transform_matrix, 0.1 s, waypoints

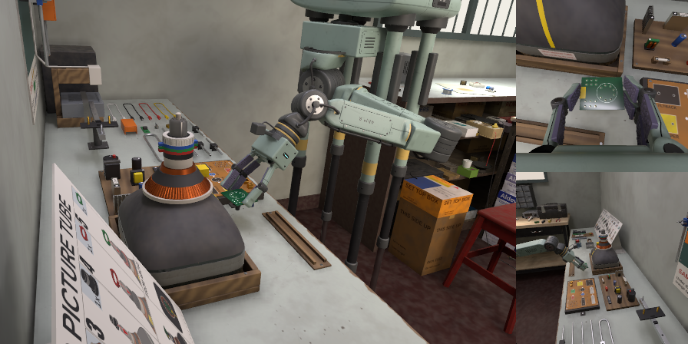R 667 133 835, 66 -15 -74, -21 -98 0, 69. Base. Camera 1225 697 1209, -68 -63 -38, -70 71 8
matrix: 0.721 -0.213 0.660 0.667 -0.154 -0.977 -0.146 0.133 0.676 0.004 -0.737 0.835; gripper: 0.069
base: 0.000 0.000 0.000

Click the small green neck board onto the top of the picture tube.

matrix: 0.738 0.027 0.674 0.674 0.019 -1.000 0.019 0.135 0.674 -0.001 -0.739 0.895; gripper: 0.059
